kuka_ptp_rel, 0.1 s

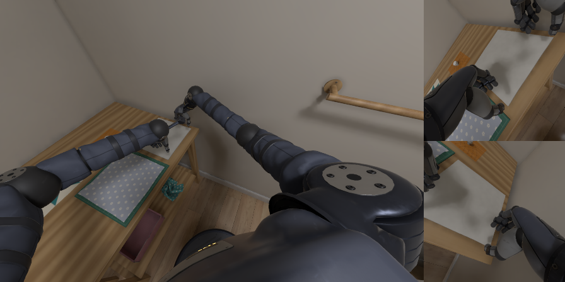R joints 55 16 -35 53 48 -66 -20, 707 -173 846, -6 -4 -100, 83 56 -8, 40, tips 15 19 124, 21 75 125, 4 74 125, -13 75 121, -27 77 109. L joints 76 7 -97 77 45 -77 91, 594 -27 845, -8 -2 -100, -97 -22 8, 40, tips 15 -19 124, 21 -75 125, 4 -74 125, -13 -75 122, -27 -77 109. Torso joints 699. Base. Camera 117 -36 1405, 56 -30 -78, -47 -88 0

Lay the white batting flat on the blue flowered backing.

R: PTP_REL {A1 -0.70, A2 -0.56, A3 0.03, A4 -1.89, A5 -0.28, A6 1.93, A7 -0.67}
R: GRIP(40.2)
L: PTP_REL {A1 -1.62, A2 -0.60, A3 -0.51, A4 -1.78, A5 -1.32, A6 1.44, A7 0.17}
L: GRIP(39.9)
